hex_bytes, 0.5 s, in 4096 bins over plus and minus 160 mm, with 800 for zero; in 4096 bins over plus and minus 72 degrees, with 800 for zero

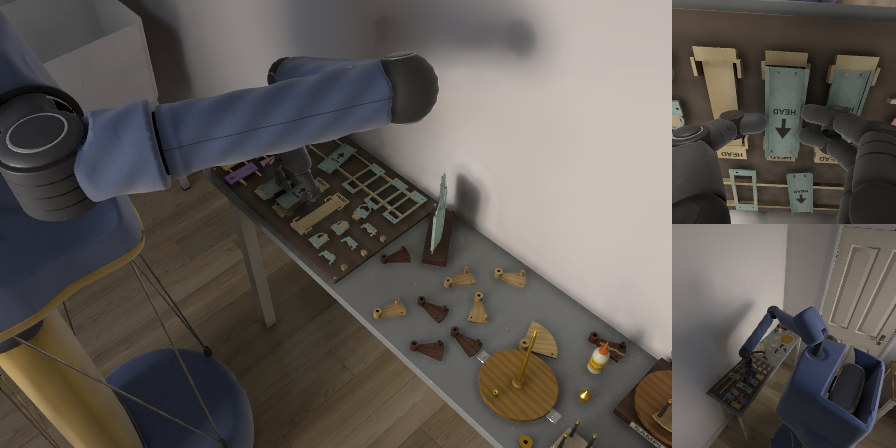R -163 1199 1167, 2 100 0, -65 1 76, 38, tips 0 -31 159, 15 29 160, -15 29 160. Base. Camera 2033, -4 75 66, 100 5 0

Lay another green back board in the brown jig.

81D7EB853800800800D98800800800800800800800800800800800800
